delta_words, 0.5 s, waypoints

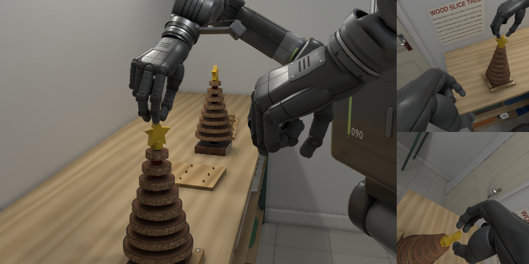R -70 187 764, -16 98 -8, -42 -15 -90, 24, tips 15 27 124, 24 66 125, 6 66 125, -10 40 66, -22 39 60. L 104 159 502, 7 91 40, 99 0 -16, 20, tips 15 -22 124, 15 -71 126, 7 -43 74, -10 -40 66, -22 -39 60. Base. Camera 432, 0 27 96, 100 -1 0

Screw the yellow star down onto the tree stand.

R left 2 down 1 tipaway 7 ccw 46 tipright 5 close 1t500500500i500500500m500500500r500500500l501500500 L left 1 tipaway 0 B500500500
